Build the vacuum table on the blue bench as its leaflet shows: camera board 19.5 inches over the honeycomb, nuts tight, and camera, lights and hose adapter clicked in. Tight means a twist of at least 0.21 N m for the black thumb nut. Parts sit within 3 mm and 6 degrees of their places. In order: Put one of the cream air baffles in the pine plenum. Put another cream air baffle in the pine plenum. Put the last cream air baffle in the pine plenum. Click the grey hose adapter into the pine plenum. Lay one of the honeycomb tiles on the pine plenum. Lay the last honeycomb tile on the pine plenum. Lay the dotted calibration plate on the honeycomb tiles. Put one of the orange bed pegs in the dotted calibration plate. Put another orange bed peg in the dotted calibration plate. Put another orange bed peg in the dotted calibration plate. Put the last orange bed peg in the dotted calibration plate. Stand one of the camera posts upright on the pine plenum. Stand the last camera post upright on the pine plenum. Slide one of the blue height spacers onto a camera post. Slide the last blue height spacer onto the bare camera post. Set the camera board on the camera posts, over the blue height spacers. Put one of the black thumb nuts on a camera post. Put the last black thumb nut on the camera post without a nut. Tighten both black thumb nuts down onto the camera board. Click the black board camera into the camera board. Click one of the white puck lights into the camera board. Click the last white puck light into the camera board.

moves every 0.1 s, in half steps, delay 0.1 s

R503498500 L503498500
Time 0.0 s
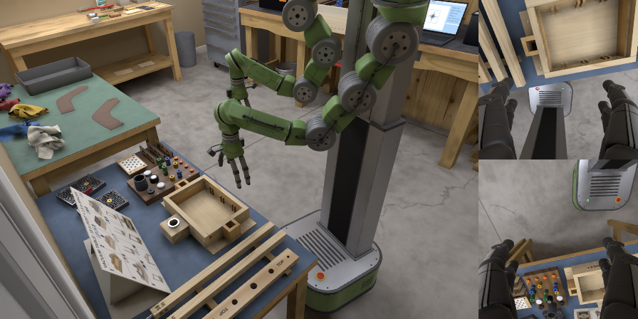C537 R490686578500600500547500412126t518426647i518574647m482574647r482426647e559648556 L483695487500600500453500588126t518574647i518426647m482426647r482574647e557650477

R491498492500498500500
R472498480500492500500
R449498464500486500500e466488514 Le498500499
R428498452500480500500e447482514
R417498444499478502500e432486512
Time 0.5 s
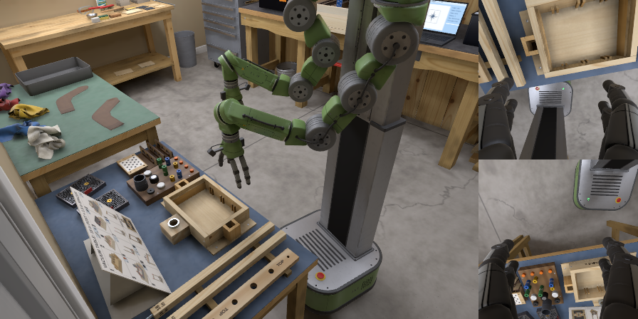C537 R481686573501600500553500415126t518426647i518574647m482574647r482426647e554647558 L483695487500600500453500588126t518574647i518426647m482426647r482574647e557650477

R410498440500476503500e421494506
R408498439500476503500e416496499
R411496439499476502500
R420496443497478503500
R432496453497482503500
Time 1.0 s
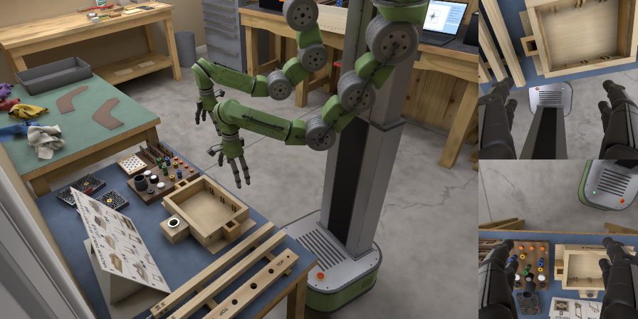C537 R456686557502600501571499429126t518426647i518574647m482574647r482426647e532644559 L483695487500600500453500588126t518574647i518426647m482426647r482574647e557650477

R451496466499486502500
R465496477500490503500
R481498485499494504500
R495498493
hold
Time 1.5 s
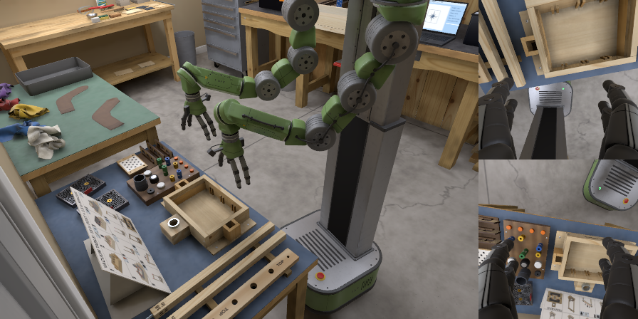C537 R445686550500600500578500437126t518426647i518574647m482574647r482426647e520642556 L483695487500600500453500588126t518574647i518426647m482426647r482574647e557650477

hold
hold
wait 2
R506496499
hold
hold
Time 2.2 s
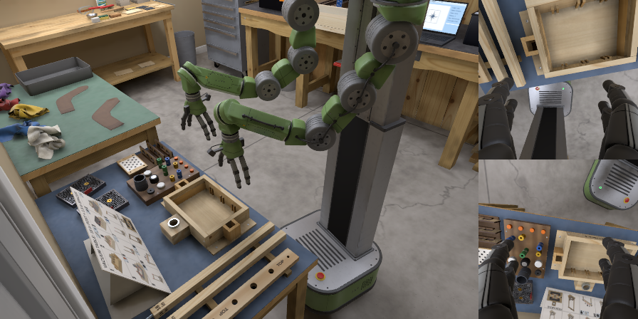C537 R446686550500600500578500437126t518426647i518574647m482574647r482426647e520642556 L483695487500600500453500588126t518574647i518426647m482426647r482574647e557650477

hold
B502496503
B506487511
L500500500 B512475521
B517464529
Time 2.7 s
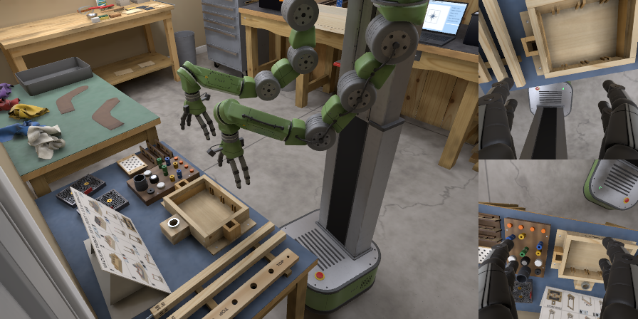C537 R444685549499600500578501438126t518426647i518574647m482574647r482426647e518642557 L482695486500600500452500588126t518574647i518426647m482426647r482574647e556650478

B521456535
B523452539
B524451540
B522455538
B518462532
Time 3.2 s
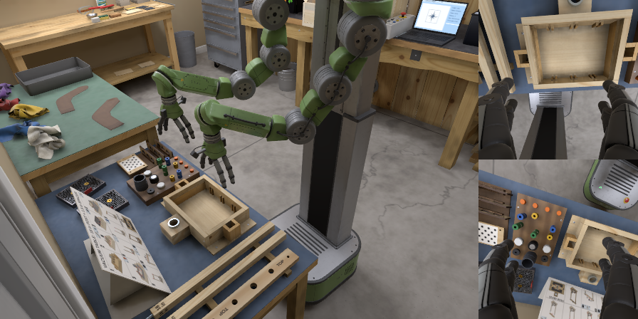C537 R419686545500600500586500449126t518426647i518574647m482574647r482426647e493642561 L465695488501600500441500581126t518574647i518426647m482426647r482574647e541650488

B513471524
B508483514
hold
hold
hold
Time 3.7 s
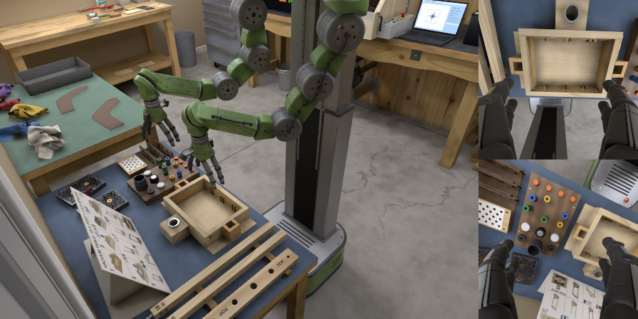C537 R406686540500600500590500456126t518426647i518574647m482574647r482426647e479642562 L456695487501600500435500576126t518574647i518426647m482426647r482574647e532650493

hold
hold
hold
hold
hold
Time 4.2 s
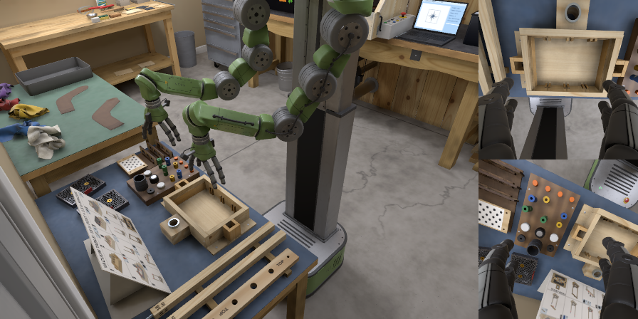C537 R407686540500600500590500456126t518426647i518574647m482574647r482426647e479642562 L457695486500600500435500576126t518574647i518426647m482426647r482574647e532650493

R506496499500500500500
hold
hold
L503500497498500499500
L507504488496500499500
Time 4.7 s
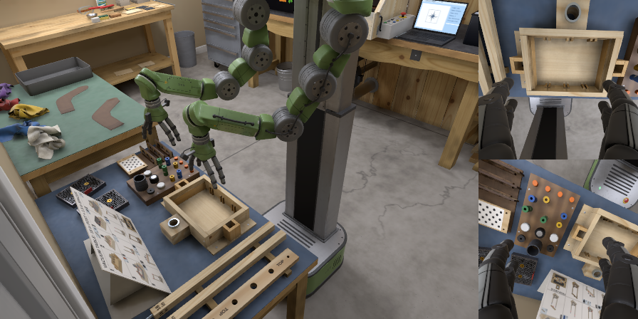C537 R407685540500600500590500456126t518426647i518574647m482574647r482426647e478642562 L457695486500600500435500576126t518574647i518426647m482426647r482574647e532650493

L512508476490500500500
L518512465486500499500
L524514455483500496500
L531516443478500492500
L537516435473500492500
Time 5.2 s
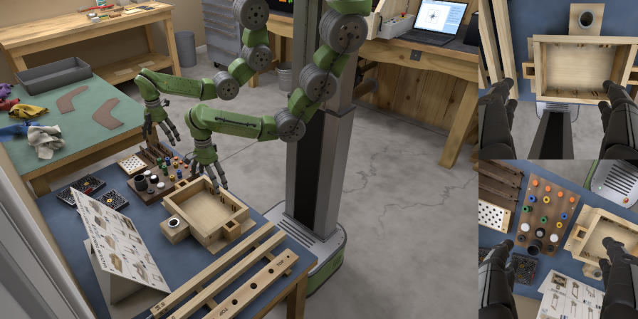C537 R407685540500600500590500456126t518426647i518574647m482574647r482426647e478642562 L460698479502599490435509575126t518574647i518426647m482426647r482574647e534651493

L543514427469502491500
L551512418464504487500
L557506413461504484500
L565498406457506481500
L573490402454506478500
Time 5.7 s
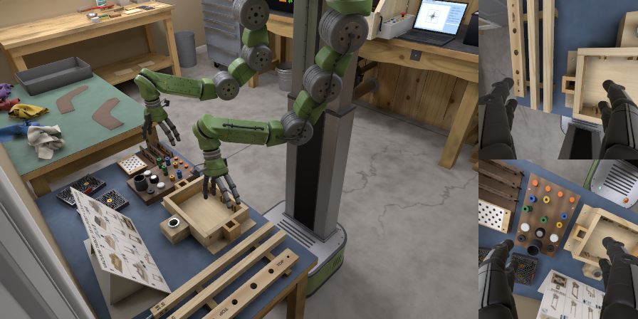C537 R407686540500600500590500456126t518426647i518574647m482574647r482426647e478642562 L473701457512591461439538570126t518574647i518426647m482426647r482574647e541654492

L579478402450508473500
L585464404448510469500
L587450411446510465500
L586436418444512458500
L583422426442512451500
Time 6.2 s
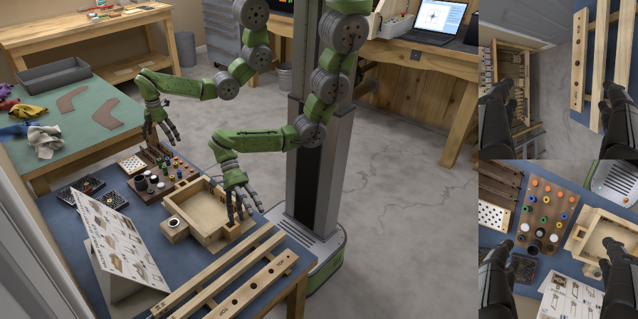C537 R407685540500600500590500456126t518426647i518574647m482574647r482426647e478642562 L494693429528560425460578547126t518574647i518426647m482426647r482574647e553658493

L576408440441514445500
L561390456437518444500
L528374471432528451500
L488380490435538469500
L454400509448548489500
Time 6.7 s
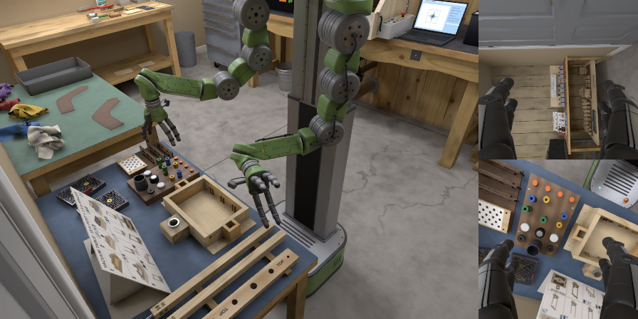C537 R407685540500600500590500456126t518426647i518574647m482574647r482426647e478642562 L511664414526496403508600498126t518574647i518426647m482426647r482574647e569660496

L435418520462556503500
L427430531471560507500
L427440544479564507500
L428450555483566505500
L432458566489568501500
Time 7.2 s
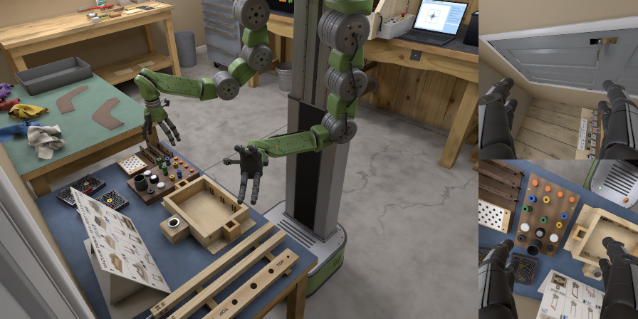C537 R407686540500600500590500456126t518426647i518574647m482574647r482426647e478642562 L492642420478463410496593463126t518574647i518426647m482426647r482574647e580659499

L437470575497568497500
L444482583502566494500
L449494590506566489500
L459508593511564483500
L470520594516558477500
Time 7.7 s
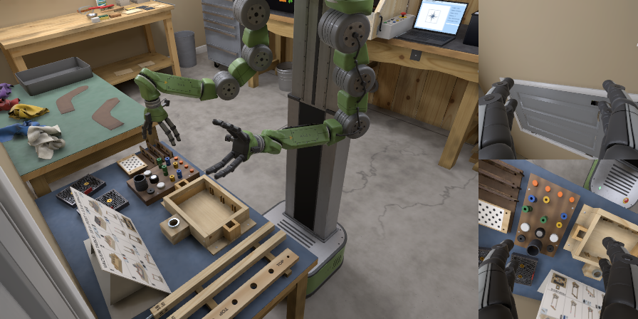C537 R407685540500600500590500456126t518426647i518574647m482574647r482426647e478642562 L474635441430463439478593470126t518574647i518426647m482426647r482574647e592657503

L482530593520552472500
L485542586519546467500
L481554572514540460500e511476509
L475566554509534453500e486500502
L465582531503528451500
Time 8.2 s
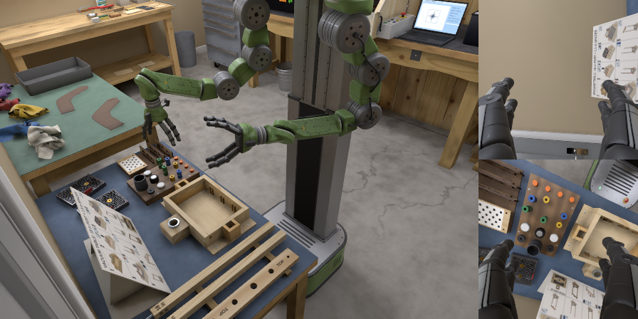C537 R407685540500600500590500456126t518426647i518574647m482574647r482426647e478642562 L467647465404494473496600492126t518574647i518426647m482426647r482574647e600651506

L461582520496528451500
L467578509492526453500
L478574502490526451500e437504480
Re500498500 L487566497489526453500e436496477
L498556493491526454500
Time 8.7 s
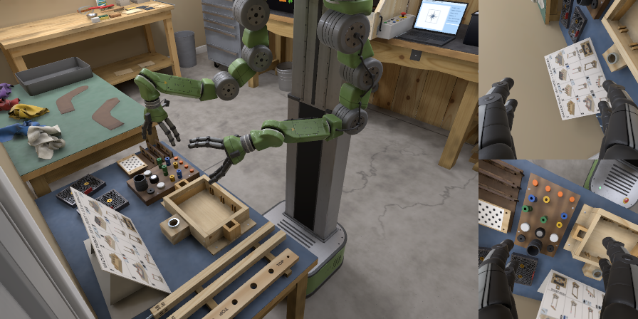C537 R407686540500600500590500456126t518426647i518574647m482574647r482426647e478642562 L458670470408538496538591484126t518574647i518426647m482426647r482574647e587654503

L509550489489524456500
L517540483488524457500
L523532478490522458500
L528526474490522458500
L533518472490522461500
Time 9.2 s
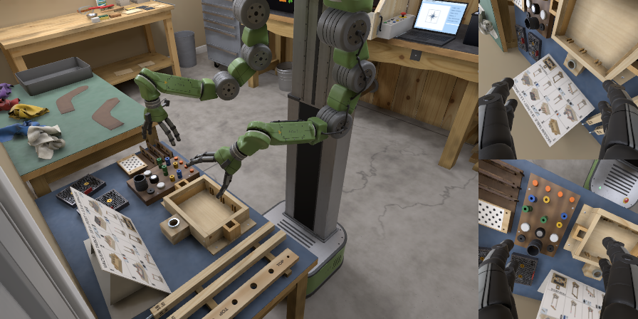C537 R407685540500600500590500456126t518426647i518574647m482574647r482426647e478642562 L461684467430571509564568464126t518574647i518426647m482426647r482574647e572653497

L535510469489522466500
L539504464489520466500
L542498464488518467500
L541494461488518470500
L541490461490516471500
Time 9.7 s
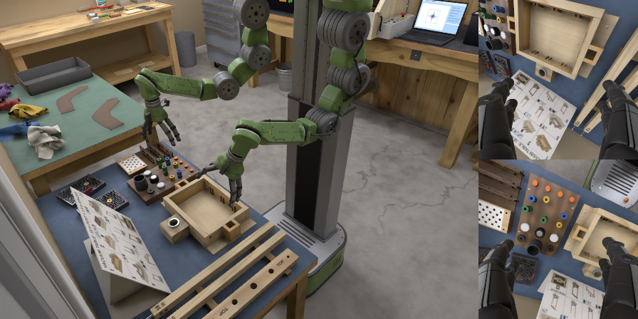C537 R407685540500600500590500456126t518426647i518574647m482574647r482426647e478642562 L471687458459590511573540445126t518574647i518426647m482426647r482574647e561649490

L540488463490516471500
L537486463490514474500
L536482465490512477500
L533482468492512481500
L529482470493512484500
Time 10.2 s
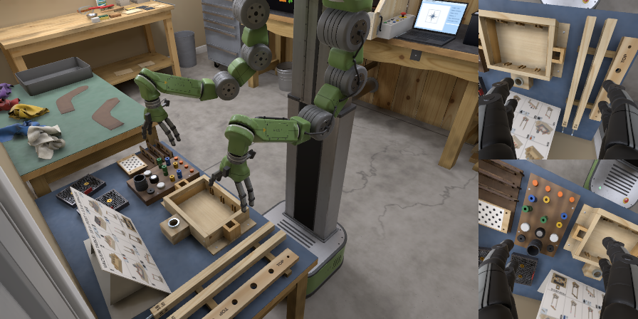C537 R407685540500600500590500456126t518426647i518574647m482574647r482426647e478642562 L482684447483598507571517432126t518574647i518426647m482426647r482574647e554645485

L527484473493510484500
L524486476493508487500
L521486481496506489500
L515488484496504492500
L512492489495504493500
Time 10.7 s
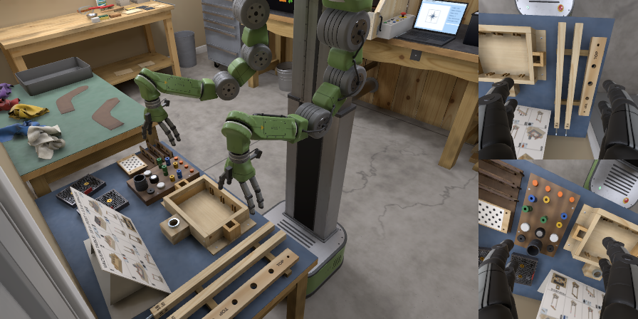C537 R407685540500600500590500456126t518426647i518574647m482574647r482426647e478642562 L489680439496600502566504425126t518574647i518426647m482426647r482574647e551641482

L508494493
L504496498500500497500
hold
L503500500500500500500
hold
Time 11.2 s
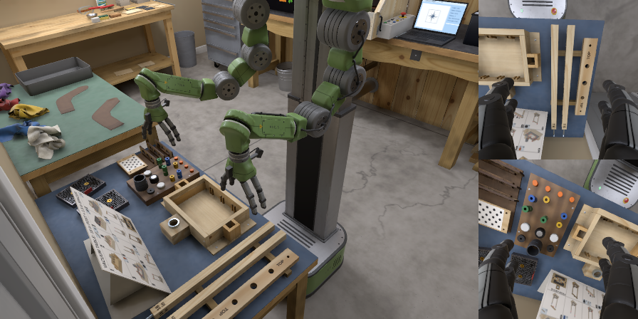C537 R407685540500600500590500456126t518426647i518574647m482574647r482426647e478642562 L491679437500600500565500424126t518574647i518426647m482426647r482574647e550639481

hold
L503498503
hold
R500498503502500501500
R498500509503500503500
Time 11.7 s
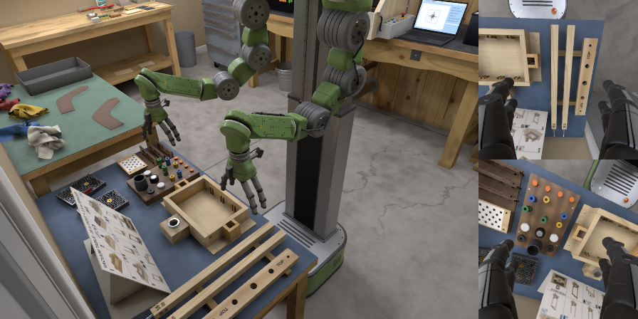C537 R407685540500600500590500456126t518426647i518574647m482574647r482426647e478642562 L491679438500600500565500424126t518574647i518426647m482426647r482574647e550640481

R495502519506498505500
R492506529509496508500
R487506538512496510500
R482506547516496513500
R479506555518494512500
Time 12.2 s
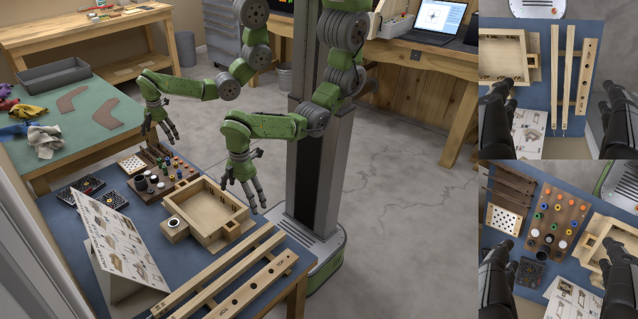C537 R404687547493599508590509458126t518426647i518574647m482574647r482426647e480643563 L491679438500600500565500424126t518574647i518426647m482426647r482574647e550640481

R476504565522492515500
R472500573526490518500
R473498578531488519500
R472494586533488519500
R471486590536486519500
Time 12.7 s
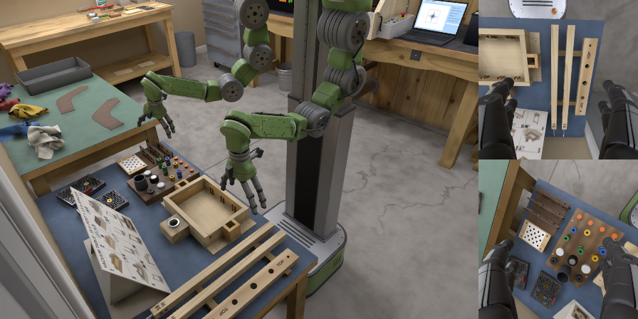C537 R397688565479594527591529470126t518426647i518574647m482574647r482426647e483646566 L491679438500600500565500424126t518574647i518426647m482426647r482574647e550640481

R470478594541484520500
R470472594545482521500
R475464592548480520500
R475454588549478519500
R478450582552476519500
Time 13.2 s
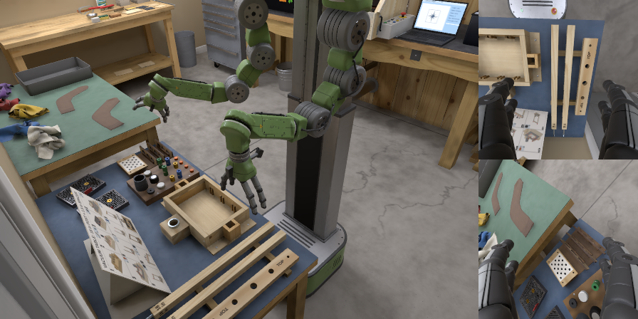C537 R387680593456570556586552503126t518426647i518574647m482574647r482426647e489649569 L491679438500600500565500424126t518574647i518426647m482426647r482574647e550640481

R478442572556474517500
R482438560557472515500
R485434547560468512500
R489436532561466508500
R493438515562466506500
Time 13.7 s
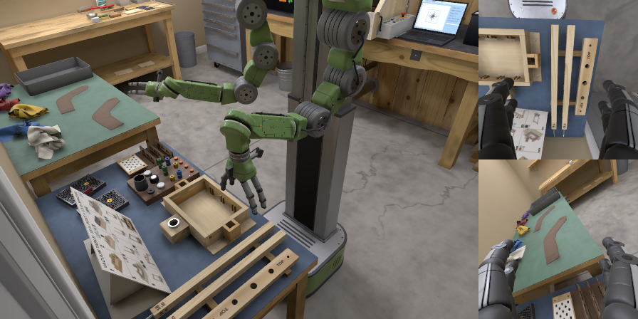C537 R380663611432530567572546552126t518426647i518574647m482574647r482426647e498652571 L491679438500600500565500424126t518574647i518426647m482426647r482574647e550640481

R496444499563464504500
R499454482563460502500
R500466464562458496500
R498480445563454492500
R490492423564450490500
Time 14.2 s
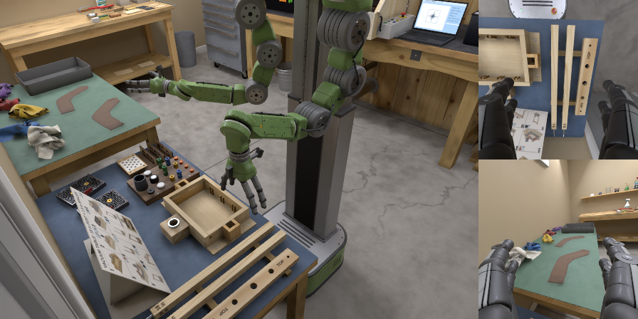C537 R378650606411497545545504589126t518426647i518574647m482574647r482426647e510654571 L491679438500600500565500424126t518574647i518426647m482426647r482574647e550640481

R476508399564446490500
R464520379567440490500
R461530363567436490500
R467540358566434491500
R479542363565434496500e452514505 Le503488503
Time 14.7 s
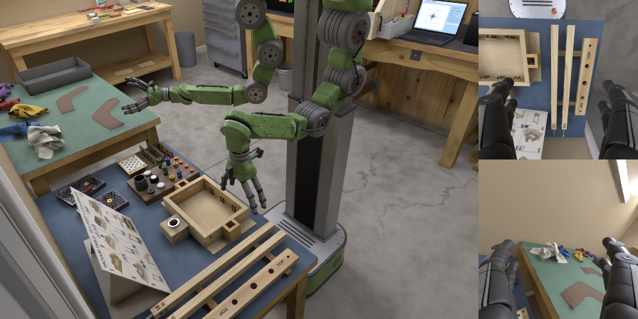C537 R370653577400494496500450587126t518426647i518574647m482574647r482426647e509653571 L491679437500600500565500424126t518574647i518426647m482426647r482574647e550640481

R492540376564434497500
R501532396561436498500
R507528418558440498500
R512528440557444497500
R516530461556448494500
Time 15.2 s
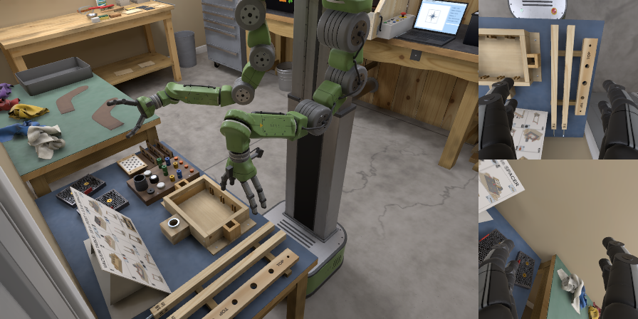C537 R369665543421518441460412526126t518426647i518574647m482574647r482426647e496654573 L491679438500600500565500424126t518574647i518426647m482426647r482574647e551638481

R519534482556450494500
R520534501555454493500
R523534516554458490500
R523532532554460487500
R523528544553464486500
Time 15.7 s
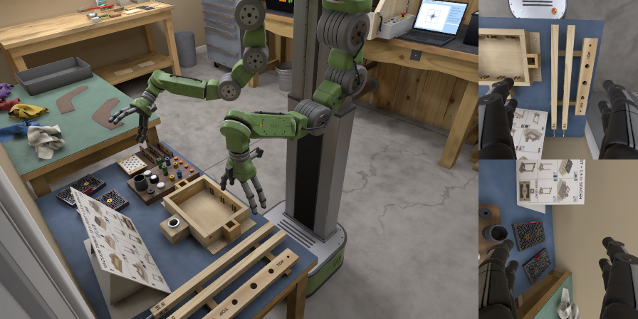C537 R375676541452556433457418462126t518426647i518574647m482574647r482426647e482649574 L491679438500600500565500424126t518574647i518426647m482426647r482574647e551638481

R523520554551468487500
R524514563548470488500
R522506569547472486500
R519502572544476487500
R516494572541478487500
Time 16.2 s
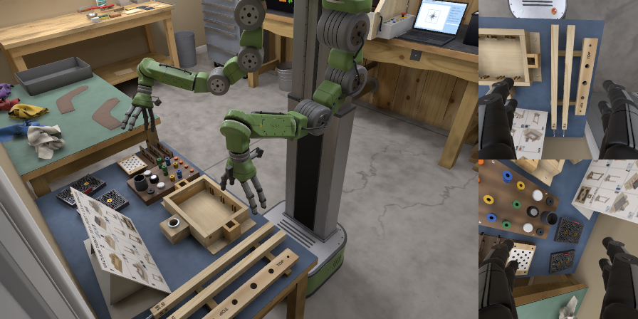C537 R381682558477586455466450420126t518426647i518574647m482574647r482426647e472643576 L491679438500600500565500424126t518574647i518426647m482426647r482574647e551638481

R516490569538480487500
R516486567536484488500
R514482562530486488500e476484501
R512480556527488488500e476486501
R511480550526490490500e480486499
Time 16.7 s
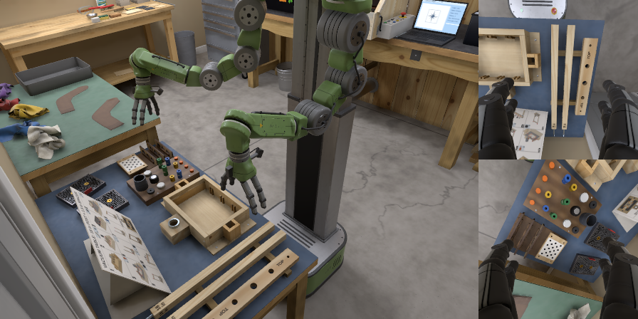C537 R385680578492598482477481405126t518426647i518574647m482574647r482426647e465637578 L491679438500600500565500424126t518574647i518426647m482426647r482574647e551638481

R509480543522492492500e486488499
R508482535518494494500e487490500
R507486526512496494500e491492498
R506488518508496496500e493494499
R504492511507498498500e496496499
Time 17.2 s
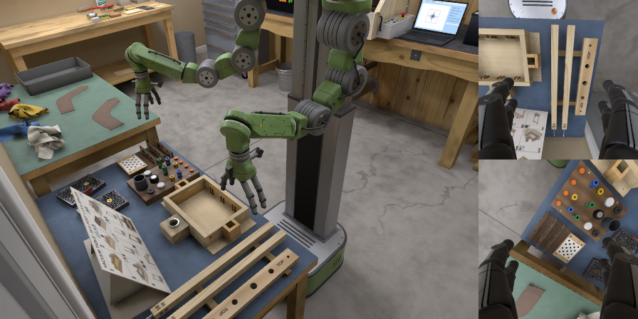C537 R387676588499600497482497402126t518426647i518574647m482574647r482426647e461635578 L491679438500600500565500424126t518574647i518426647m482426647r482574647e551638481

Re497498497
R503498500500500500500
hold
hold
R503500500 L503502500
R503510500e498514499 L503510500e498508499
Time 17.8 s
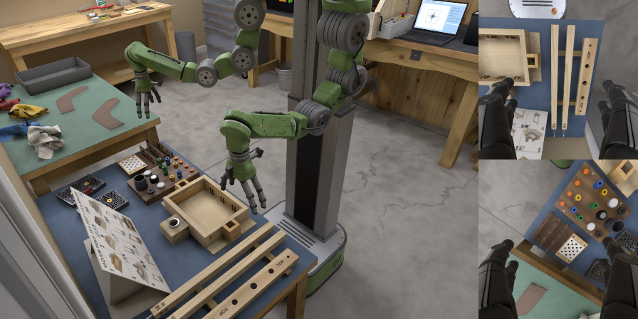C537 R387676589500600500483500401126t518426647i518574647m482574647r482426647e461634578 L491679438500600500565500424126t518574647i518426647m482426647r482574647e551638481

R503522500e498528499 L503524500e498522499
R503534500e498538499 L503538500e498538499
R503544500e500544500 L503546500e498546499
R503554500e501550498 L503554500e500550500
R503548500e500548500 L503550500e500548500
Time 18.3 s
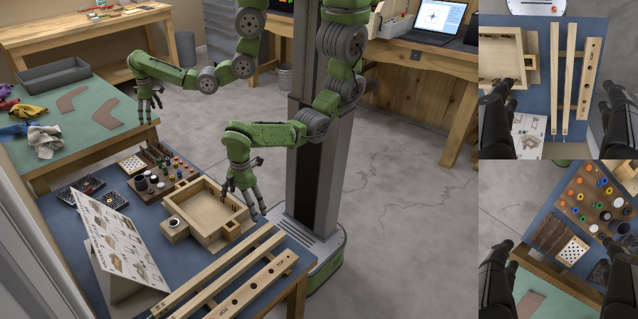C537 R387685589500600500483500401126t518426647i518574647m482574647r482426647e461642578 L491689438500600500565500424126t518574647i518426647m482426647r482574647e551646481

R503542500e498546499 L503544500e498544499
R503542500e498544499 L503544500e498544499
R503544500e500544500 L503546500e498546499
R503542500e498544499 L503542500e498544499
R503540500e498544499 L503540500e498542499
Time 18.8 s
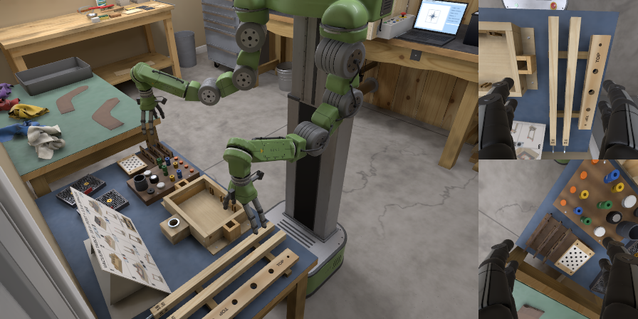C537 R387698589500600500483500401126t518426647i518574647m482574647r482426647e461655578 L491702437500600500565500424126t518574647i518426647m482426647r482574647e551659481

R503540500e498542499 L502542501e498542499
R503540500e498542499 L502540501e498542499
R503532500e497538500 L503532500e497538497
R503520500e497528500 L503522500e497528497
hold
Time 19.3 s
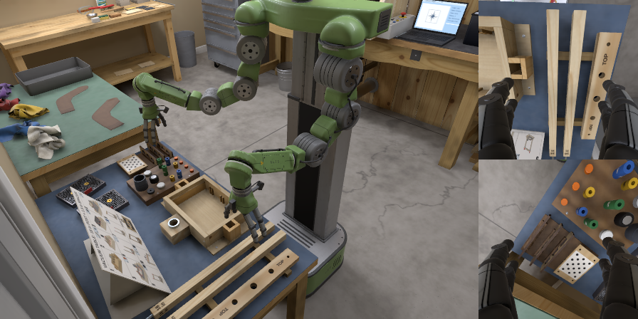C537 R387709589500600500483500401126t518426647i518574647m482574647r482426647e461667578 L491712438500600500565500424126t518574647i518426647m482426647r482574647e551670481

hold
hold
L503500500
hold
R502496501t500503500i500497500m500497500r500503500 Lt500497500i500503500m500503500r500497500
R502488507500506500500t500509500i500491500m500491500r500509500 Lt500491500i500509500m500509500r500491500
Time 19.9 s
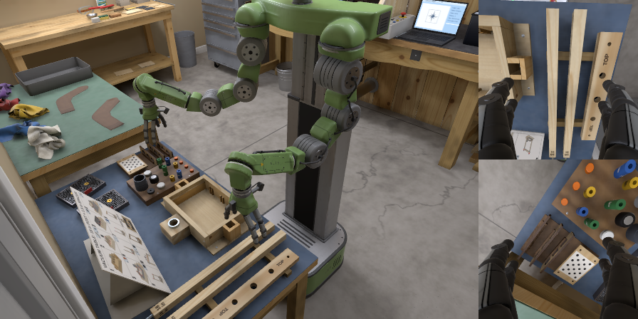C537 R387709589500600500483500401126t518426647i518574647m482574647r482426647e461668578 L491713438500600500565500424126t518574647i518426647m482426647r482574647e551671481

R502486517500518500500t500512500i500488500m500488500r500512500 Lt500488500i500512500m500512500r500488500
R501510537500536500500t500511500i500489500m500489500r500511500 Lt500489500i500511500m500511500r500489500
R499534553500552500500t500508500i500489500m500489500r500511500 L503500500t500492500i500511500m500511500r500489500
R498546560500560500500t500506500i500489500m500489500r500511500 Lt500494500i500511500m500511500r500489500
R500548561502560501500t500505500i500489500m500489500r500511500 Lt500495500i500511500m500511500r500489500
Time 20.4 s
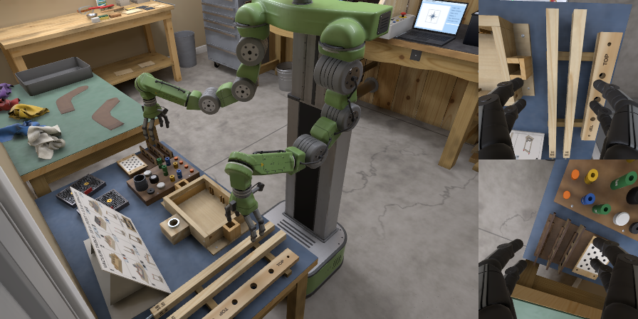C537 R387713598501600500453500412101t518441647i518558647m482558647r482442647e460667581 L491713437500600500565500424101t518559647i518442647m482442647r482558647e551671481

R500546554502554501500t500505500i500489500m500489500r500511500 L503500500t500495500i500511500m500511500r500489500
R500542541502542501500t500507500i500489500m500489500r500511500 Lt500494500i500511500m500511500r500489500
R502538522500524503500t500508500i500489500m500489500r500511500 Lt500492500i500511500m500511500r500489500
R502534507t500509500i500489500m500489500r500511500 Lt500491500i500511500m500511500r500489500
R502520501502502501500t500509500i500488500m500488500r500512500 Lt500491500i500512500m500512500r500488500
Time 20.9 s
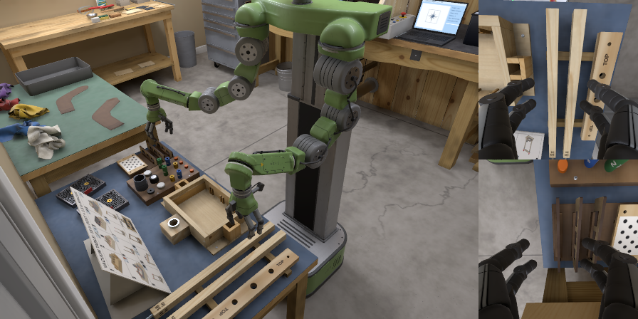C537 R386725609501600499424500435075t518451647i518542647m482542647r482458647e459669586 L491713438500600500565500424075t518549647i518458647m482458647r482542647e551672481

Rt500509500i500488500m500488500r500512500 Lt500491500i500512500m500512500r500488500
Rt500508500i500488500m500488500r500512500 Lt500492500i500512500m500512500r500488500
Rt500511500i500487500m500487500r500513500 Lt500489500i500513500m500513500r500487500
Rt500512500i500493500m500493500r500507500 Lt500488500i500513500m500513500r500487500
Rt500512500i500494500m500494500r500506500 Lt500488500i500512500m500512500r500488500
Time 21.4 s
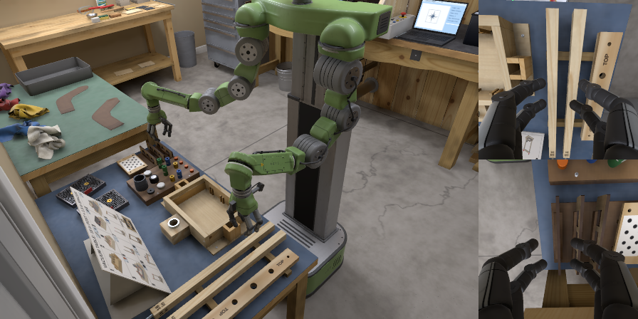C537 R386727609500600500424500435043t518465647i518524647m482524647r482476647e460670586 L491713437500600500565500424043t518535647i518476647m482476647r482524647e551672481

Rt500513500i500496500m500496500r500504500 L504498501t500487500i500506500m500506500r500494500
Rt500506498i500489497m500489497r500511497 Lt500487499i500505499m500505499r500495499
Rt500518493i500472488m500472488r500528488 Lt500498499i500504499m500504499r500496499
Rt500502499i500498499m500498499r500502499 Lt500490496i500519493m500519493r500481493
Rt500510497i500490496m500490496r500510496 Lt500497500i500501500m500501500r500499500
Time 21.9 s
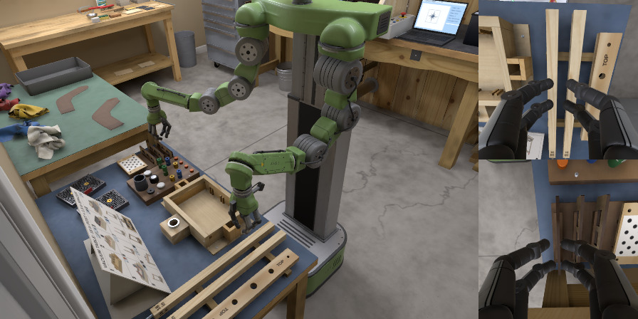C537 R386727609500600500424500435005t518485643i518506642m482507642r482494642e460670586 L491713438500600500565500424018t518520646i518486646m482486646r482514646e551671481

Rt500494504i500515506m500513505r500487505 Lt500497501i500497501m500497501r500503501
R503498500 Lt500500502
R503510500 Lt500499501
R502532501
R500546503
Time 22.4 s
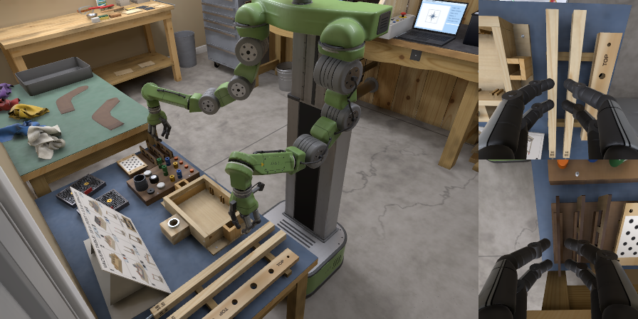C537 R386729609500600500424500435021t518481647i518517646m482518647r482482647e460670586 L491713438500600500565500424013t518515647i518486646m482486646r482514646e551671481

R502548501i500501500
R500540500
R503534500
R503520500
R503508500
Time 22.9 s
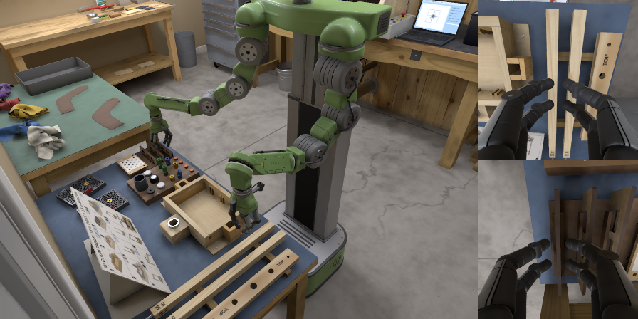C537 R386741609501600500424500435022t518481647i518519647m482519647r482481647e459672587 L491713438500600500565500424012t518514647i518486646m482486646r482514646e551671481

hold
hold
Rt500501500m500499500r500501500
Rt500506500i500495500m500495500r500506500
hold
Rt500506500i500495500m500494500r500506500
